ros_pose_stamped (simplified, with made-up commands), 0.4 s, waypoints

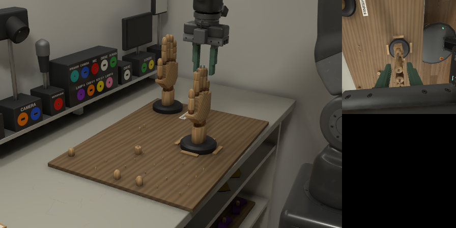R 460 -174 240, 0 0 -100, -100 6 0, 34. Base. Camera 55 940 585, 38 -85 -38, -91 -42 3
pose: {position: {x: 0.4599, y: -0.1739, z: 0.2395}, orientation: {x: -0.687, y: 0.727, z: -0.001, w: 0.000}}
gripper: {position: 0.0342}
base: {forward: 0.0000, left: 0.0000, turn_left: 0.000}

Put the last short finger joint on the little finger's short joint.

pose: {position: {x: 0.4661, y: -0.1685, z: 0.2850}, orientation: {x: -0.683, y: 0.730, z: -0.002, w: 0.001}}
base: {forward: -0.0002, left: 0.0000, turn_left: 0.000}
